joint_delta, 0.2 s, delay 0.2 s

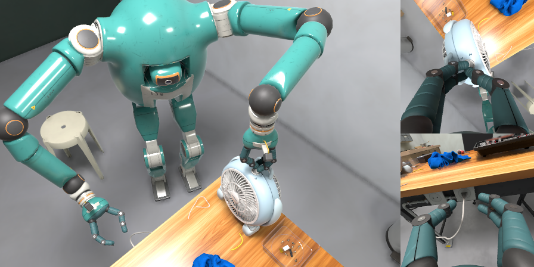R joints 80 69 -124 94 -75 -59 -98, 533 -293 672, 85 46 -27, 44 -89 -14, 40, tips 0 -29 146, 12 28 147, -12 27 147. L joints 126 61 -94 93 -79 78 -47, 568 155 929, 12 3 -99, -25 -97 -5, 0, tips 0 4 141, 12 -5 144, -12 -5 144. Torso joints 397. Camera 954 -140 1624, -61 20 -77, 31 95 0

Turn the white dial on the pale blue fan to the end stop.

R500500500500500500500501t500500500i500500500m500500500 L499500500500500499501500t500479486i500518490m500518491
